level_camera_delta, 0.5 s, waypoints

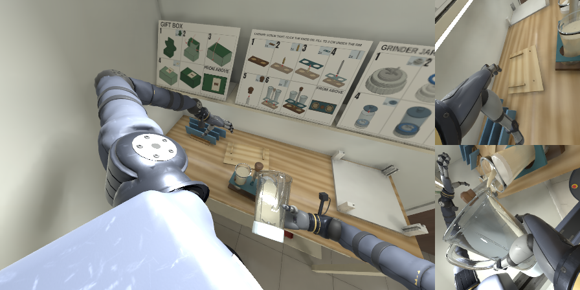R 189 529 167, -82 -56 10, -50 80 34, 96, tips 14 -9 123, 20 111 121, 3 106 125, -13 105 122, -29 105 102. L -1 590 569, 0 100 0, -98 0 -19, 96, tips 15 36 106, 21 -130 107, 4 -131 108, -13 -131 105, -31 -124 85. Base. Head 55 50. Camera 775, 0 77 64, 100 0 0

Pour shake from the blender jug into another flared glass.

R498514495514500496492t502547501i500474506m501482500r501494501l500498501 L500500500t501500500m500500500r500500499l500499499 B500500500 E499500
